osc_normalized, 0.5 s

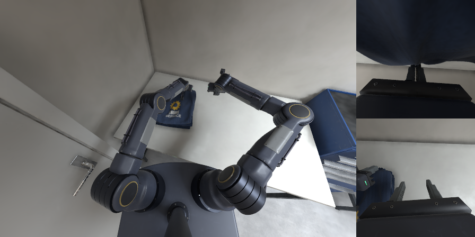R 655 -251 991, 57 -7 -82, -13 -99 -1, 56. L 784 -74 895, 63 -22 -74, 33 94 0, 3. Base. Head 0 57. Camera 45 -2 1589, 54 0 -84, 0 -100 0

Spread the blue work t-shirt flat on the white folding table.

[0.033, 0.074, -0.014, -0.014, -0.014, 0.002, -0.02, -0.123, 0.056, 0.263, -0.006, -0.001, 0.014, 0.91, 0.000, 0.000, 0.000, 0.000, 0.000]
